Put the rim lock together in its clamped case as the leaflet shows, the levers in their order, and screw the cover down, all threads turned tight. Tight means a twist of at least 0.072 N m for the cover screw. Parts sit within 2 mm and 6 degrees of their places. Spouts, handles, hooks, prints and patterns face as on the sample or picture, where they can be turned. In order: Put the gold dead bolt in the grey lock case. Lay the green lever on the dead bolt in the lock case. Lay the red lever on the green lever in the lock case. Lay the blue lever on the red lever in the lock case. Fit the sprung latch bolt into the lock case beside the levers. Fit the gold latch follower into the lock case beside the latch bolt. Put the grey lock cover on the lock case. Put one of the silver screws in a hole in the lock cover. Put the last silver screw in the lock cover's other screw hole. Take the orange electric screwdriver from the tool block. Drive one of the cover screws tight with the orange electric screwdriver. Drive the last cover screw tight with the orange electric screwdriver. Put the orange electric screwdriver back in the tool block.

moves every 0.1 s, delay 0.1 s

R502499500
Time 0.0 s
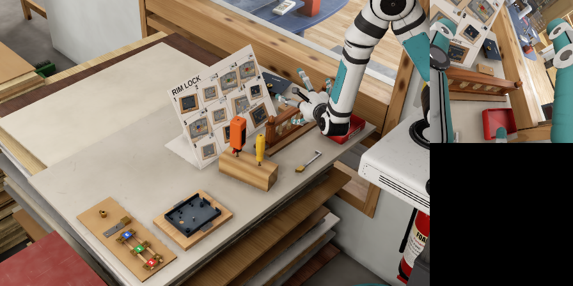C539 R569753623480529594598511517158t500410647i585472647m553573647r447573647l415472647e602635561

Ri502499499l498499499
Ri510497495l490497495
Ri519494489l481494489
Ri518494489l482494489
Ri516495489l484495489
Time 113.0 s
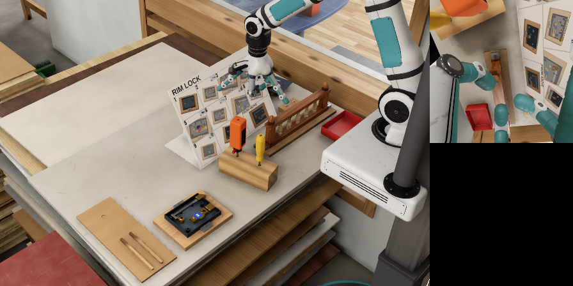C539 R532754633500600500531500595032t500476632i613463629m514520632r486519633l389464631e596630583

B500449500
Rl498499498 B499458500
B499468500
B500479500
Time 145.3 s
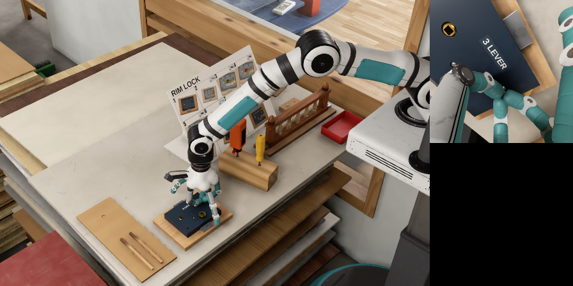C539 R486807557500600500569500573003t500491632i597469641m507508633r494507632l403468641e564679567

Rl502501501
Ri498501501m496497497r503498498
Rl502500501
Ri498501501
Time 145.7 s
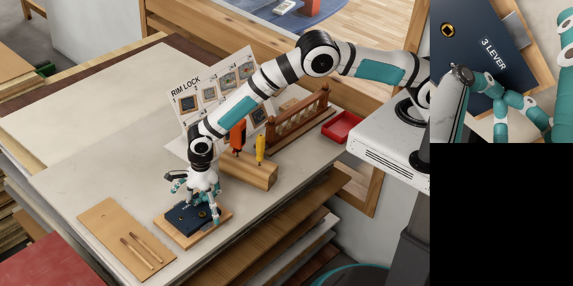C539 R486807557500600500569500573003t500491632i595469642m507508633r494507632l405469642e564679568

hold
hold
R502499500
R502498499
R502498498
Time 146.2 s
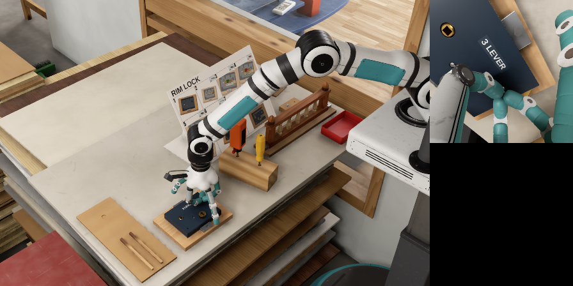C539 R486807557500600500569500572003t500491632i594470643m507508634r494507632l406469643e564679568

hold
R502499499
R501500499t500503498i502499499m497498497r502499499l498500499
R501501500i504499498l497499498
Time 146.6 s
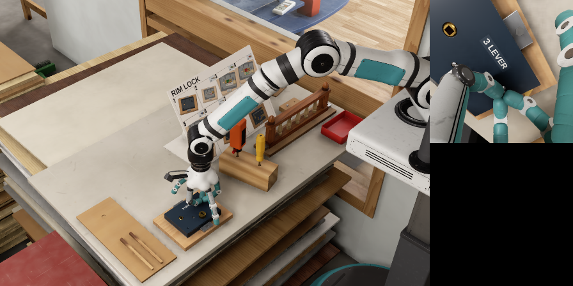C539 R486807557500600500569500572003t500491632i594470643m507508634r494507632l406469643e564679567

Rl496499498
Ri503499498m497496497l497499498
hold
Ri500499500r503498498l501500500
Ri498500501l502501501
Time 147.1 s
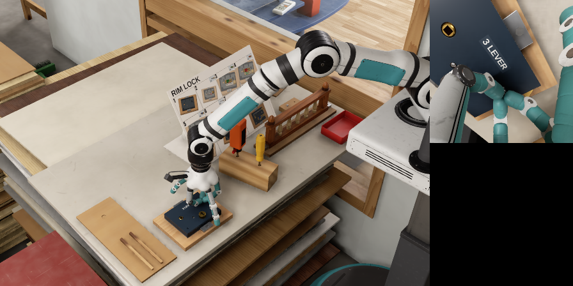C539 R486808557500600500569500572004t500491632i597468641m507509634r494507633l403469641e564680567

Rm498497498r502498498
Rt500501499i500501500m499499499r501499499l499500500
Rt500499500m500501500r500501500
Ri502500499r499501500
Rt500498500m501501500r499501500
Rt500498500m501501500r499501500
R502499500t500496500m502503500r498503500
Rt500495500i505498497m503504499r498504500l495498497
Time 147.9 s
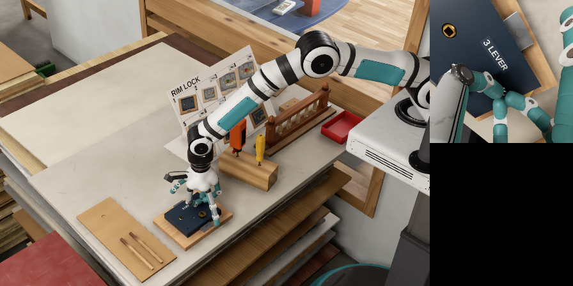C539 R486808557500600500569500573007t500489632i598469641m508511634r492508633l402468641e564680567

Ri510496493r498504500l490497493
Ri511496492m501501499r499503500l489496492
Rt500499501i508497493l491497493
Ri505498495l494498495
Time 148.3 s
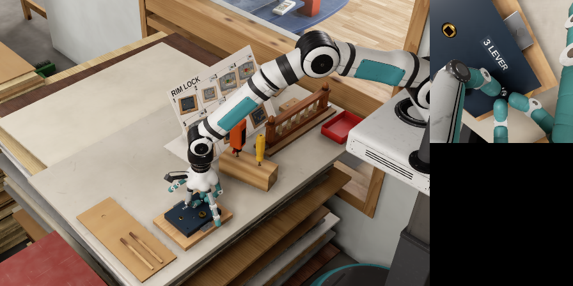C539 R486808557500600500569500573016t500485632i607465635m510514632r490512632l394466635e564680567

Ri504499496l497499497
Ri504499496
Ri504499496
Rl499500499
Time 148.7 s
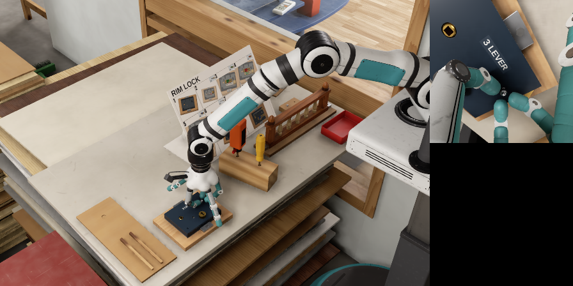C539 R486808557500600500569500572016t500484633i609465633m510514632r490513632l389464630e564680567

hold
R502497500i506498494l499500499
R502491500
R501483500
R501471500i504499496
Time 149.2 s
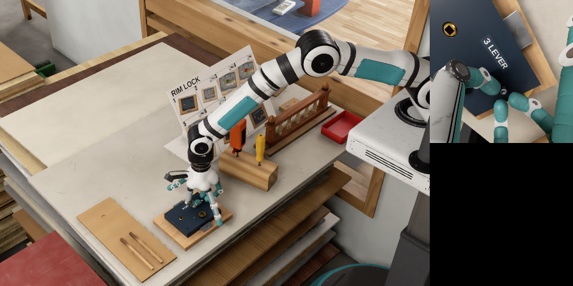C539 R486807557500600500569500572016t500484633i610464632m510514632r490513632l387464629e565678567

R502460500
R504449503i504499496
R506442508500502500500
R512443518500505500500
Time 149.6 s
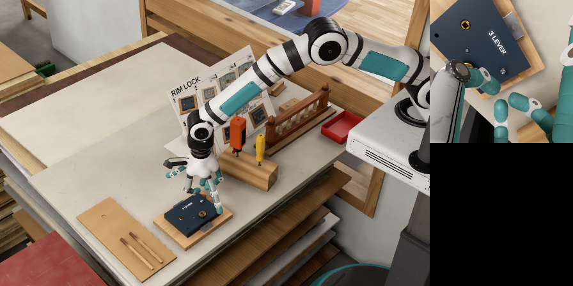C539 R486791557500600500569500573016t500484633i610464631m510514632r490513632l387464629e569668568

R519449529500507500500
R525457539500509499500
R528464544501511499500
R530472547501512499500
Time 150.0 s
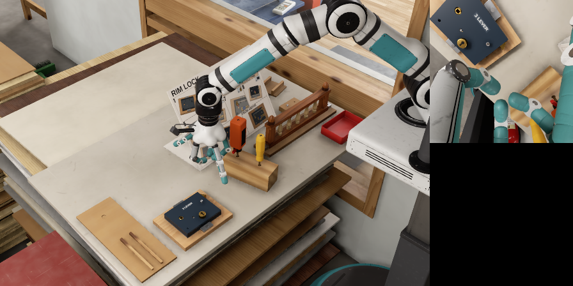C539 R493769569499600500575501566016t500484633i611464631m510514632r490513632l387464629e580652574

R531477549500512500500
R532481551500513500500
R533484552500513499500
R533488552500513499500
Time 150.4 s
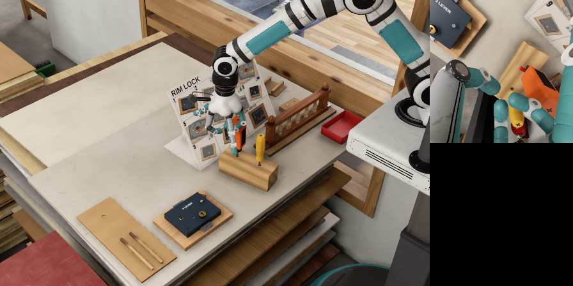C539 R507759592499600500587501549016t500484633i611464631m510514632r490513632l387464629e593639585

R533491553501513500500
R534494553501513500500
R534496553501513499500
R534499553500514499500
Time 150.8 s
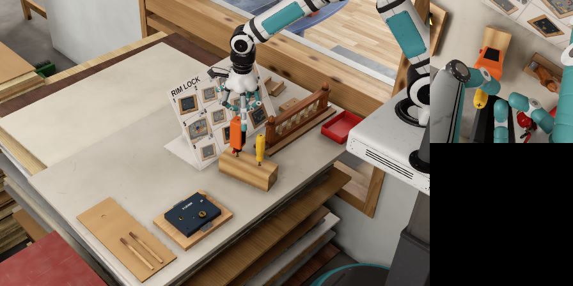C539 R518756612499600500594501533016t500484633i611464631m510514632r490513632l387464629e600635591

R534501553500514500500
R534503553501513500500
R534505553501513500500
R533508552501513499500
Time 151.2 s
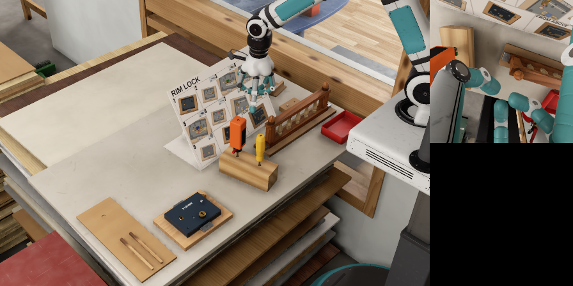C539 R532756635500600500599501514016t500484633i611464631m510514632r490513632l387464629e606633599

R533510552500513500500
R532513552500513500500
R533517551501513500500
R532520550501512499500
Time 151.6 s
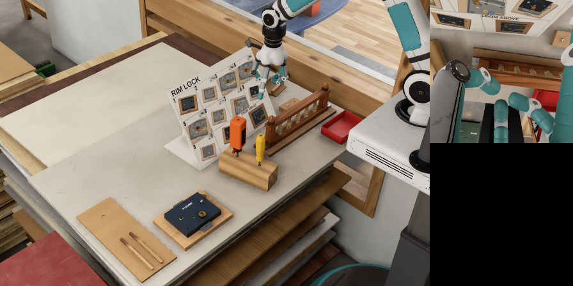C539 R545761658500600499600500494016t500484633i611464631m510514632r490513632l387464629e609635609

R531523549501512500500
R529529546501511500500
R528535542501510500500
R524543536501509500500
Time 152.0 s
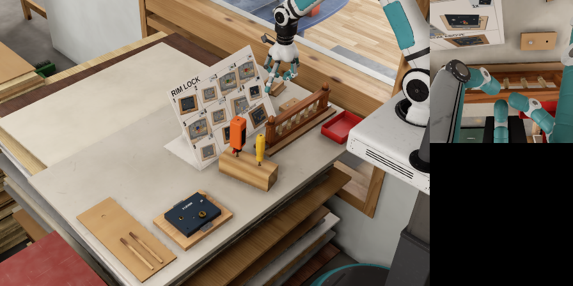C539 R557771679500600500597500477016t500484633i611464631m510514632r490513632l387464629e609642621

R519549529501508500500
R512553518
R506553508501502500500
R502543501
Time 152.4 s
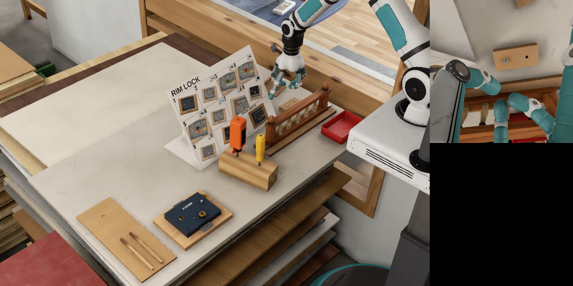C539 R565795692500600500594500466016t500484633i611464631m510514632r490513632l387464629e605658637

R501529499
R501514499
R501504499
hold
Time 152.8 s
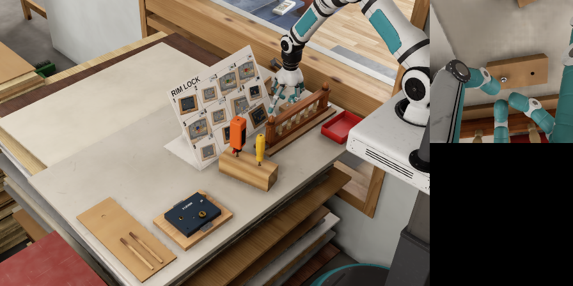C539 R566806692500600500594500465016t500484633i611464631m510514632r490513632l387464629e603663640

hold
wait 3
R500500499
hold
hold
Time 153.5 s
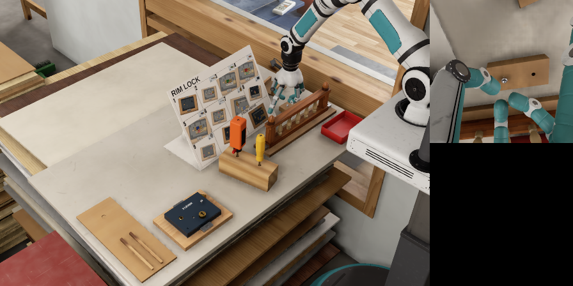C539 R565806692500600501594500466016t500484633i611464631m510514632r490513632l387464629e603663640

hold
R503507500499501500500
R505516501
R504519501
R502514501
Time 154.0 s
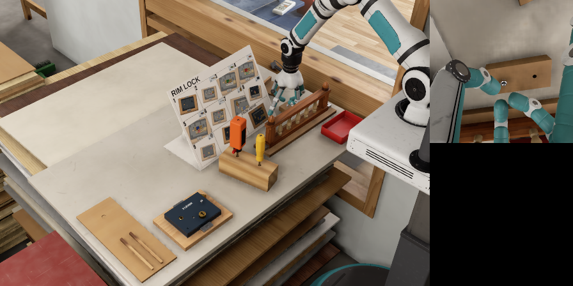C539 R566809692500600500594499465016t500484633i611464631m510514632r490513632l387464629e602666641

R501507499
R501502499
hold
hold
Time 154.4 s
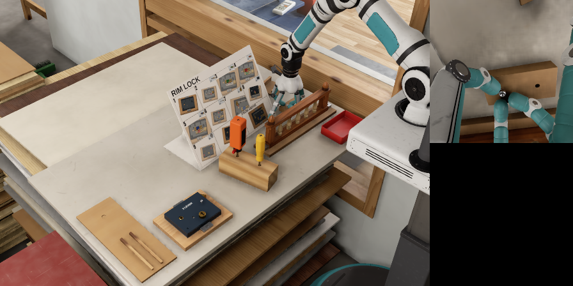C539 R566813693500600500594500465016t500484633i611464631m510514632r490513632l387464629e602669643

Rt500502500i502499498m499499500r501499500
R502500500t500505500m497496500r503496500
Rt500505500
Rt500505500m497496500r503496500
Rt500505500m497496500r503496500
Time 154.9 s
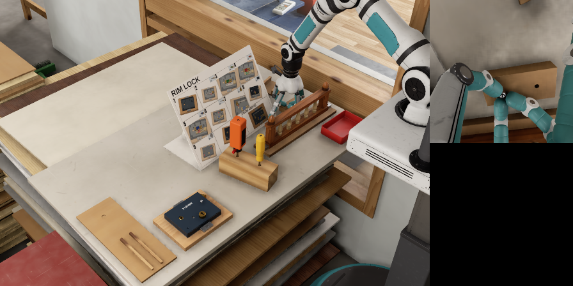C539 R566814693500600500594500465008t500489633i612464630m508511633r492510633l387464629e602669643

Rt500501500m499498500r503496500
R501498499t500501498i501500499m499499498r501499498l501500501
R501497499t500504496i499500501m498497496r502498496l504501504
R501494500t500504496i495501504m498498497l506502505
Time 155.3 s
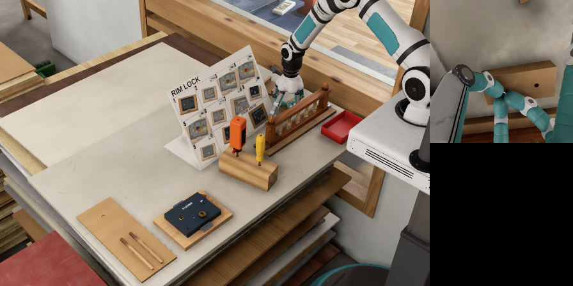C539 R566813693500600500594500465005t500490633i611464631m507509633r494508633l387464629e602669643

R501491500t500503498i494502505r502499498l506502505
R501488500t500502499i494502505l506502505
R501485499i494502505l506502505
R501480499i495502504l506502505
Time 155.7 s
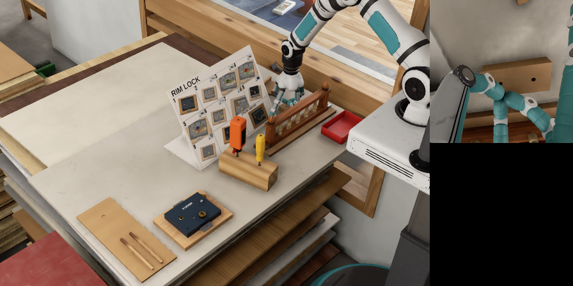C539 R566809693500600500594500465003t500492632i604466637m507509632r494507632l395466636e603666641

R501469499i497501502l506502504
R502458496i499500500l503501502
R506452484500498500500i499500500
R511452470500496500500i497501502r502498499l503501502
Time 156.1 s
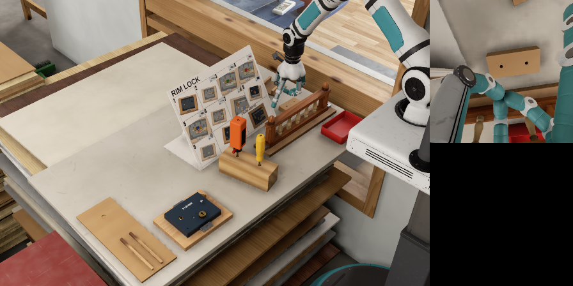C539 R567793690500600500594500466003t500492632i601467639m507509632r494507632l400468640e607654635

R515458458500495500500t500502498i494502504m498498498
R516465450499494500500i494502504l504501502
R516472445499493499500m497497498r503498498
R515476444499493499500l503501502
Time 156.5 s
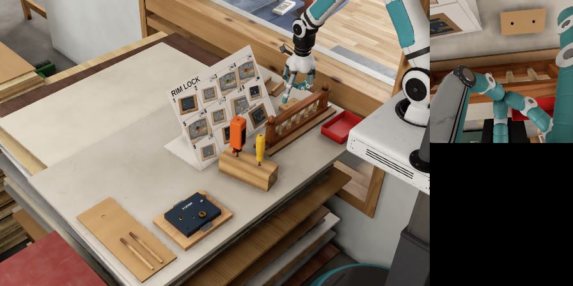C539 R574777670500600500597500474003t500492631i595469643m507509632r494507632l405469642e615637619

R514480442499492500500t500502499i498501501l504501502
R512483440499491500500
R510485439500491500500
R507486439500491500500i498501501l502501501
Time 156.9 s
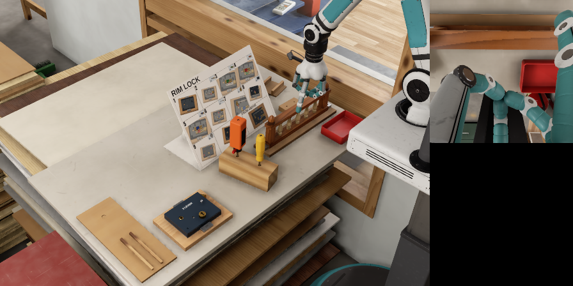C539 R578771648500600500599500485003t500492632i593470644m507508632r494507632l408470644e621629606

R504488438499491500500
R501490438499491500500
R497492438499490500500
R494493438499489500500
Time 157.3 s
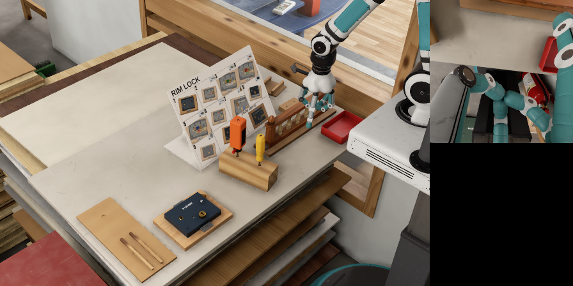C539 R580766622500600501600500498003t500492632i592470644m507508632r494507632l409471645e630623590

R489494439499489500500
R484496440499489500500
R479498441498489500500
R475499443498489500500
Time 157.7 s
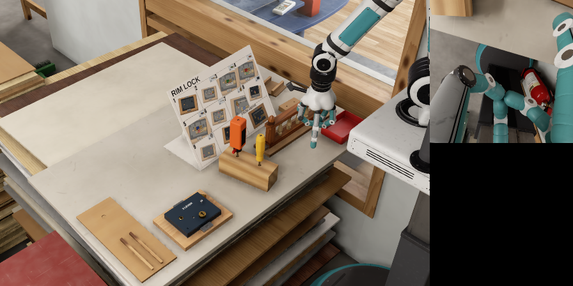C539 R575764596500600502599499514003t500492632i592470644m507508632r494507632l409471645e636621581

R470501445498489500500t500501499i498500500m496497496l501500500
R465502447499489501500
R460504451499489501500
R457505454499489500500t500502499i499500500m497498498
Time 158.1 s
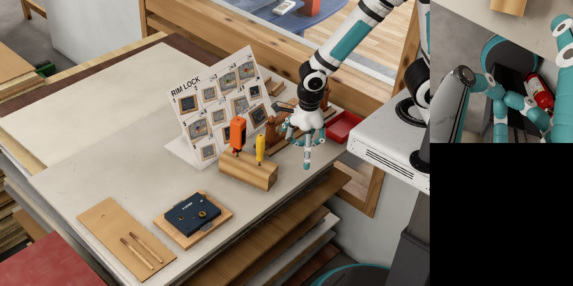C539 R562765573500600501595499530003t500492632i590471645m507508632r494507632l411471645e628622577

R453507458499489500500
R450509461499489501500
R449510464499490501500
R447511467499490501500
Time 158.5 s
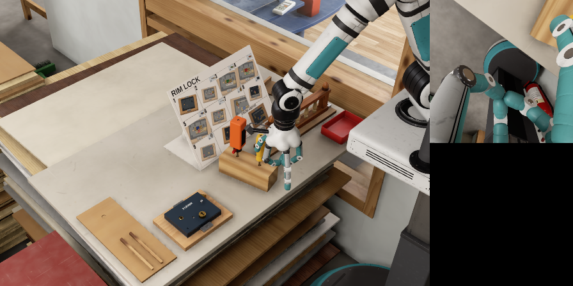C539 R542768555500600501589499545003t500492632i589471645m507508632r494507632l411471645e611628571

R446513471499491501500
R445515474499491501500
R444516477499491500500
R444517479499492501500
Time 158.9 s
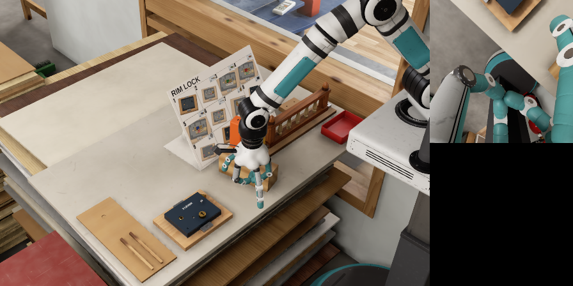C539 R519774542501600500582499557003t500492632i589471645m507508632r494507632l411471645e593640563

R444520482500492501500m497497498
R445523484500492501500
R447527486500493501500
R449530488499494501500
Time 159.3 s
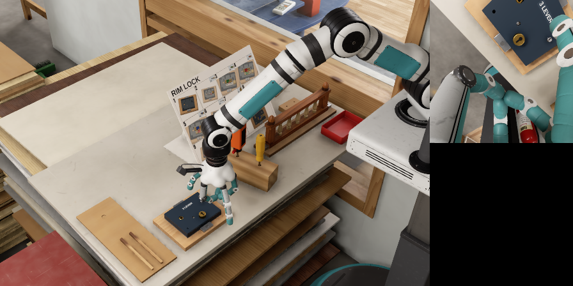C539 R495783534501600501575499566003t500492632i589471645m507508632r494507632l411471645e577658558

R455536491499494501500
R464540493500495501500t500503499
R479536496
R491527499
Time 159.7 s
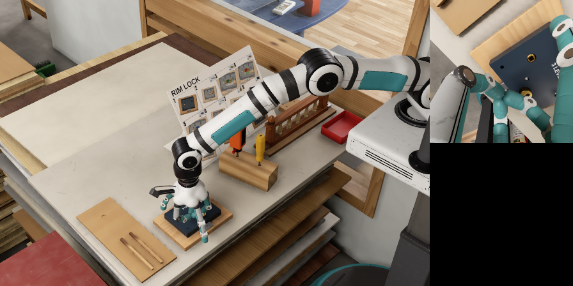C539 R477799530501600501570499572002t500492633i589471645m507508633r494507632l411471645e565685555

R498514501
hold
hold
hold
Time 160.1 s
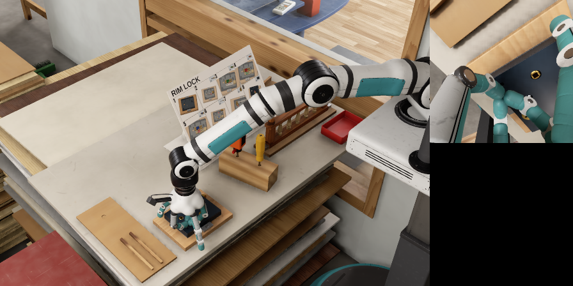C539 R476805530501600500570499572003t500492633i589471645m507508633r494507632l411471645e563694555

hold
hold
R502498500
hold
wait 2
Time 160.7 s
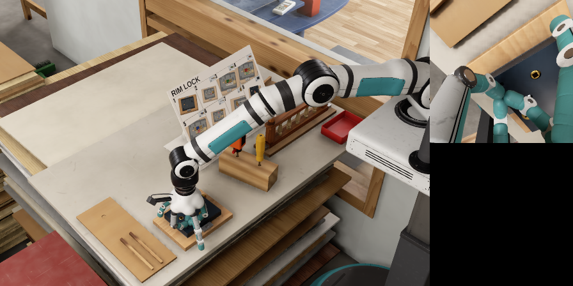C539 R476804530500600500570499571003t500493633i589471645m507508633r494507632l411471645e563693555

R503500501500506501500
R505502502500512501500
R506503502500515500500
R505503502500514500500
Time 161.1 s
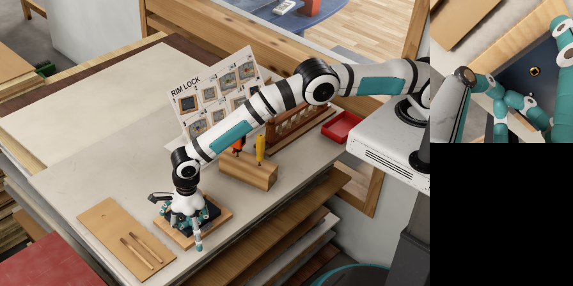C539 R477805531500600500579500561003t500493633i589471645m507508633r494507632l411471645e563692555

R504501501500509500500
hold
R502499500
Rm497497497
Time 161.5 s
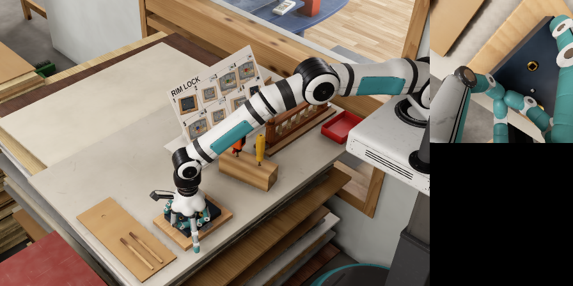C539 R477806531500600500584500554003t500493633i589471645m507508633r494507632l411471645e563692555

hold
R502499500500495500500
R502499500500490500500
R501498501500487500500
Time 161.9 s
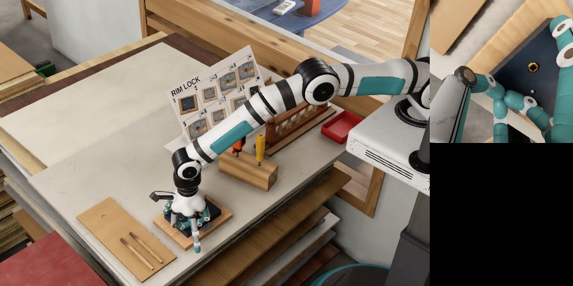C539 R477806531500600500581500558003t500493633i589471645m507508633r494507632l411471645e563692555

R501498501500485500500
R501499501499486500500
R502500500499490500500
R501500500500495500500
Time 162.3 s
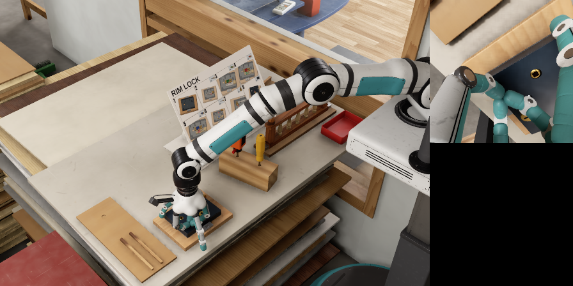C539 R477806531500600500568500573003t500493633i589471645m507508633r494507632l411471645e563693555

hold
R501500499
R502500499500500501500
hold
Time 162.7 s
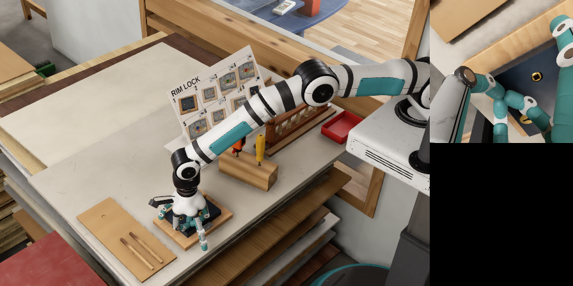C539 R477807531500600500566500575003t500493633i589471645m507508633r494507632l411471645e563693555

R501499500
hold
hold
hold
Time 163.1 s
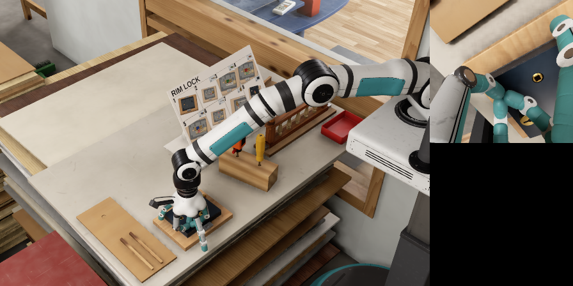C539 R477807531500600500566500575003t500493633i589471645m507508633r494507632l411471645e563694555

R501498499
R500498498
R500498498
R500498498
hold
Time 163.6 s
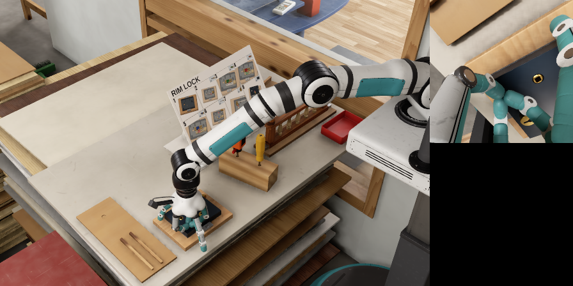C539 R476807530500600500566500575003t500492633i589471645m507508633r493508633l411471645e563694555

R501499499
hold
R502499500
R503500500
